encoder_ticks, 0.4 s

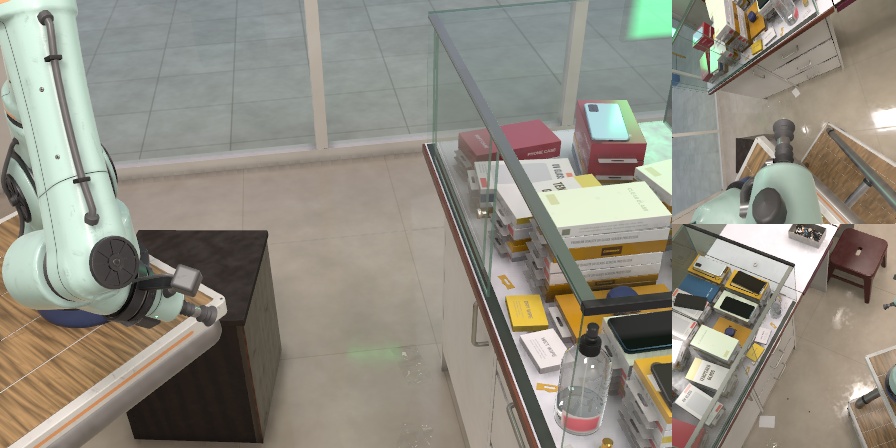R joints 100 13 -17 136 62 60 70, 238 -363 1094, 69 -24 -69, -64 -64 -42, 40. Camera -171 -941 1693, 61 55 -57, 64 -77 -6
3190,2201,1858,3601,2753,2733,2849,40

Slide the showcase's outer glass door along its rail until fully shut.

3156,2185,1871,3609,2757,2691,2862,40
